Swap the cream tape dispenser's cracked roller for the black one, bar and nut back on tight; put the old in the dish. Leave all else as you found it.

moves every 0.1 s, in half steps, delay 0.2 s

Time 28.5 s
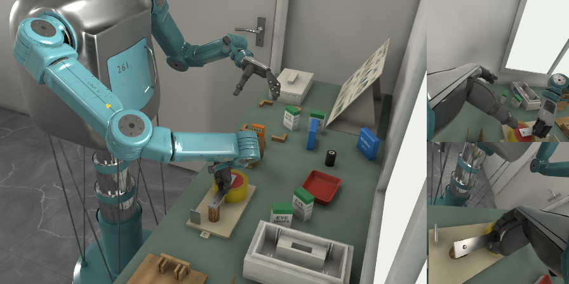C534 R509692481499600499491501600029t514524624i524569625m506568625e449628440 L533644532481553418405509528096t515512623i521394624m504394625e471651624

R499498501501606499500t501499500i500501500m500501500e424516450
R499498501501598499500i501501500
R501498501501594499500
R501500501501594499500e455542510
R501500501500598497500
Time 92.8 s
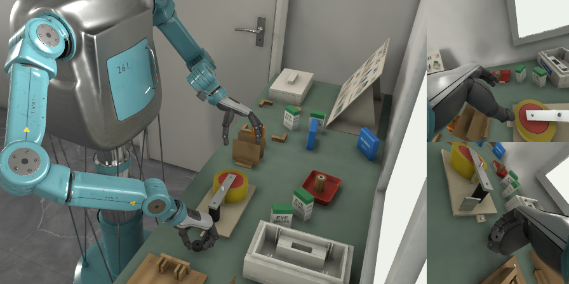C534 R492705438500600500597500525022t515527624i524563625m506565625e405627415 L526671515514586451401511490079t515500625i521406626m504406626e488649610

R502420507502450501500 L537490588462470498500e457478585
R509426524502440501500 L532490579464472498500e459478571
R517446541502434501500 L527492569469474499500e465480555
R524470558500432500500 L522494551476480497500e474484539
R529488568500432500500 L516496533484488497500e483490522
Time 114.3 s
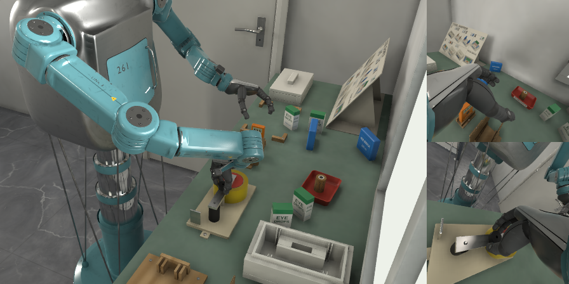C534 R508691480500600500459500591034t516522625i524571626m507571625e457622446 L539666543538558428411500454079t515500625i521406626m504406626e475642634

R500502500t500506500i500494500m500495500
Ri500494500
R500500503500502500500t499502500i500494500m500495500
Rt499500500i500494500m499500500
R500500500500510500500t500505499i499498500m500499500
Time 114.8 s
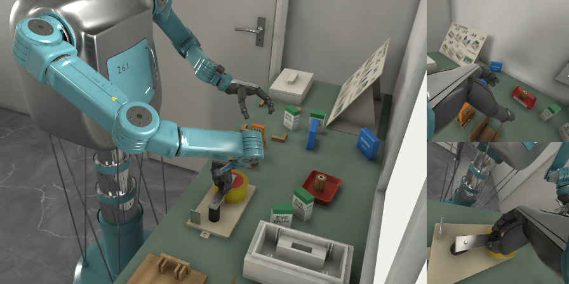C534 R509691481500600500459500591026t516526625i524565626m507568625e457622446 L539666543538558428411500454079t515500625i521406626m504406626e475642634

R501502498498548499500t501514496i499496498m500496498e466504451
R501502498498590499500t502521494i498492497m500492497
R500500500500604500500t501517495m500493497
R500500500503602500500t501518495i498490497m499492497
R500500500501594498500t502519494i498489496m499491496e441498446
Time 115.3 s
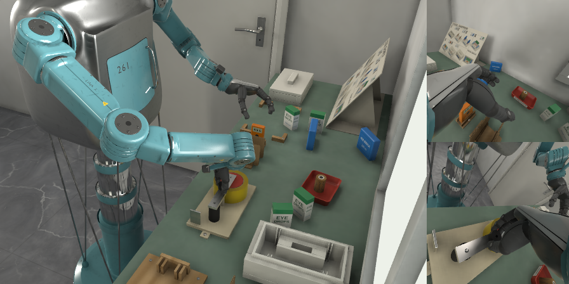C534 R509692480500600499502501600023t515528624i524564626m506566625e446624433 L539666543538558428411500454079t515500625i521406626m504406626e475642635

R498500499501586498500t503520494e451502462
R500500500501582498500m500491497
R500500500500584500500
R500500500500586500500
R500500500501590498500
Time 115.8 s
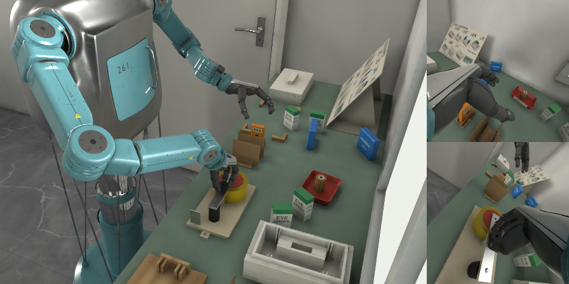C534 R509692481500600500570501572022t515528624i524564625m506566625e435626425 L539666543538558428411500454079t515500625i521406626m504406626e475642635

R500500500500600500500
R500500500500614500500
R500500497498622499500
R500500497497624500500
R500500497497624500500e543540612
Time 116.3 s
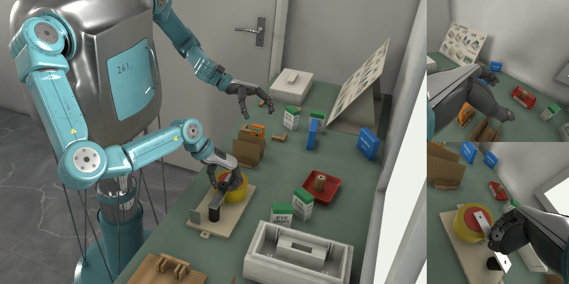C534 R509692481500600501598500481022t515528624i525564625m506566625e429644439 L539666543538558428411500454079t515500625i521406626m504406626e475642634

R498500499497620500500
R497498500499582502500
R496498499499534502500
hold
hold
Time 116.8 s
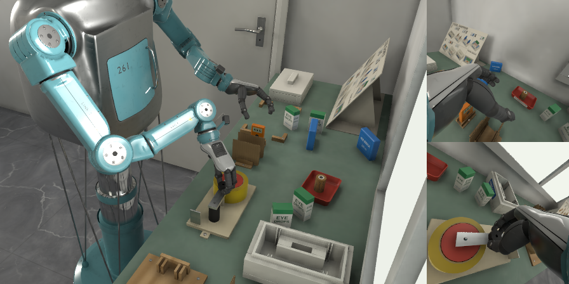C534 R509692481501600501544500410022t516528624i525564625m506566625e438650461 L539666543538558428411500454079t515500625i521406626m504406626e475642634

R500500500500500500500
hold
hold
hold
R500500500500500500500
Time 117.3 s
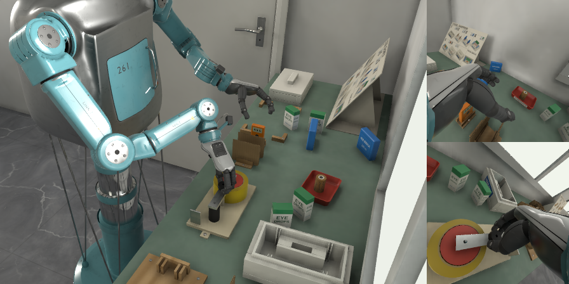C534 R509692481501600500542500409022t517528624i525564625m506566625e438650462 L539666543538558428411500454079t515500625i521406626m504406626e475642635

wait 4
R498500499499498502500t500511497i499493498m500495498
R496498499t500501500i500499500m500499500
Rt500499500i500501500m500501500
R497500500500490500500t500499500i500501500m500502500
R498500499500450500500t499498500i499502500m500502500
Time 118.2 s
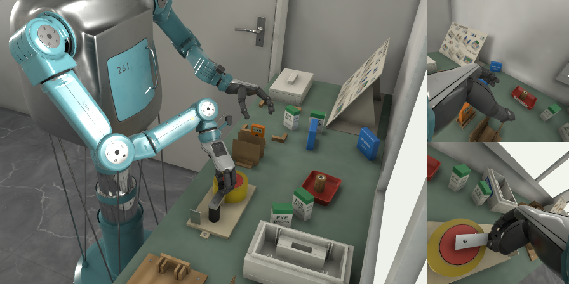C534 R509692481500600500543500410024t517527624i525566626m506566625e438650461 L539666543538558428411500454079t515500625i521406626m504406626e475642635

R500500500500406500500t499498500i500502500m500503500
R500500500502384501500t500496500i500503500m500503500e460470391
R500500500502380501500m500502500
R499500502502378501500t500499500i500502500
R499500502502380501500t499500500i499501500e491432413
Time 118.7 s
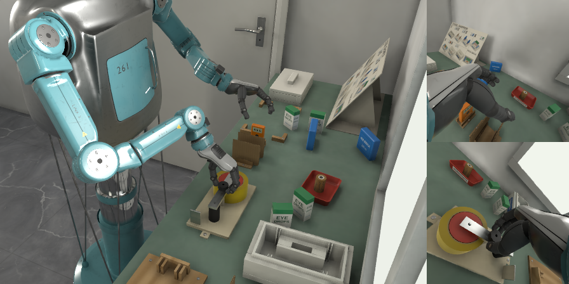C534 R509692481500600500590500457031t517523624i525569626m506570625e431647446 L539666543538558428411500454079t515500625i521406626m504406626e475642635

R498498499503392500500
R500498497503404500500t499500500
R501498498503410500500
R503498500502416501500
R503498497502420501500
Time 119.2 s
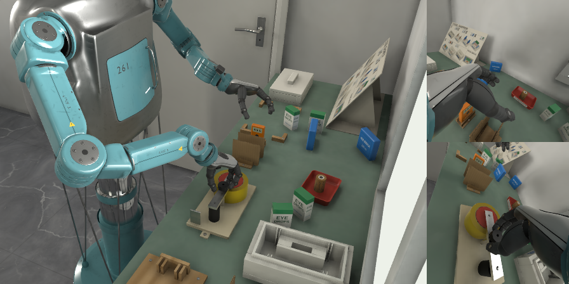C534 R508692481499600499580501560033t516522624i524570626m506571625e433628425 L539666543538558428411500454079t515500625i521406626m504406626e475642635

R503500500502416501500
R502498501503408500500
R502498501503402500500
R502500501500392500500
R502500501500388500500
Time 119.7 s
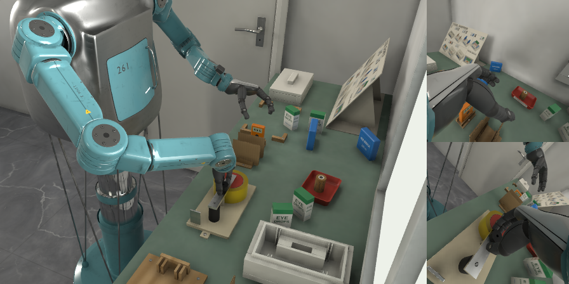C534 R508692480500600500512500599033t516522624i524570626m506571625e445624432 L539666543538558428411500454079t515500625i521406626m504406626e475642634

R500496503500424500500
R499498502499470502500
hold
hold
hold
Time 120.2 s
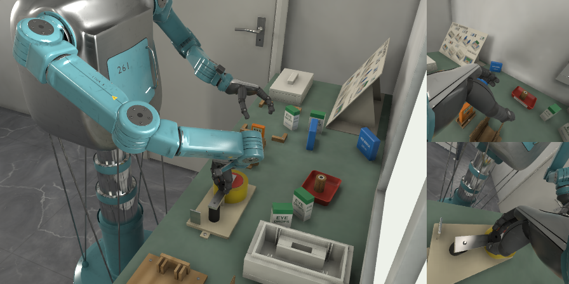C534 R509691481500600501459499591033t516522624i524570626m506571625e457622446 L539666543538558428411500454079t515500625i521406626m504406626e475642634

hold
Rt499505500i500494500m501495500
hold
R502500501t500505500i500494500m500495500
Rt500500499i500494500
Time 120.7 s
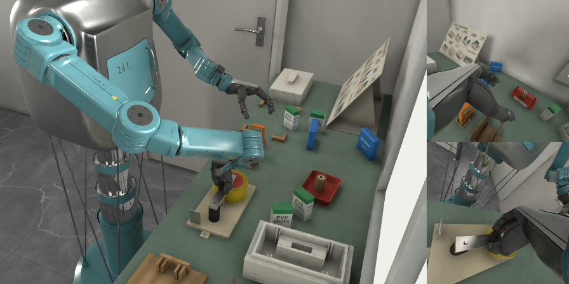C534 R509692481500600500459500591029t515524625i524568626m506568625e457622446 L539666543538558428411500454079t515500625i521406626m504406626e475642635

R502498501500502500500t500502500i500498500m500499500
R500500500500510500500t500510498i499496499m500496499
R501502498500550500500t501518495i498493497m500493497e464506450
R501500498498590499500
R500500500501604498500t501517495i498491497
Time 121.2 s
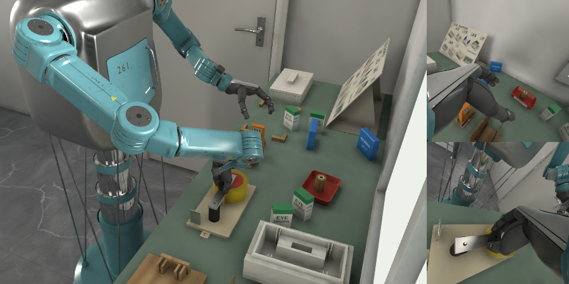C534 R509692481499600499473500596023t515526624i524564626m507565625e454622442 L539666543538558428411500454079t515500625i521406626m504406626e475642635

R500500500501602498500t502517495i498490497m499492497
R500500500500594500500t502519495i498489497m499491497
R500500500501586498500t502520494i498488496m500490496
R498500499501582498500
R498500499501582498500
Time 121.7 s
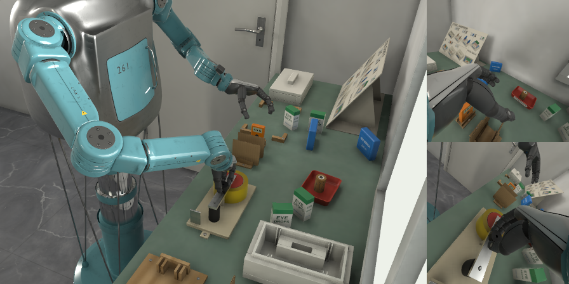C534 R509692481500600499558501581022t515527624i524564626m506565625e438624426 L539666543538558427411500454079t515500625i521406626m504406626e475642635

R500500500500584500500
R500500500500588500500
R500500500500598500500
R498500499500612500500
R498500499498620499500
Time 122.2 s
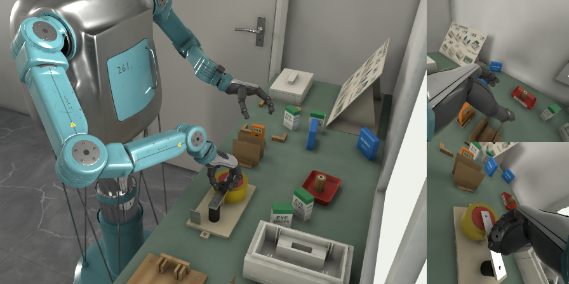C534 R509692481500600500597500525022t514528624i524564625m507566625e431631427 L539666543538558428411500454079t515500625i521406626m504406626e475642635

R498500499498622499500
R498500499500624500500
R498498499499622502500t504520494m499490496e549526614
R497498500497586503500
R497498500496538502500
